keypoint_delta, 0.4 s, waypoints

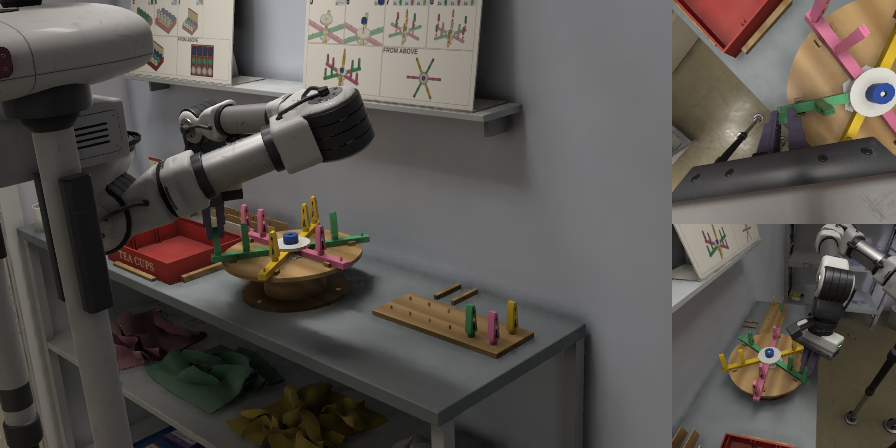R -262 499 1546, -5 97 24, 97 -1 23, 11. Base. Camera 642, -2 31 95, 100 7 0

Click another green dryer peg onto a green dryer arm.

R500504500485500497515499504 B500500500
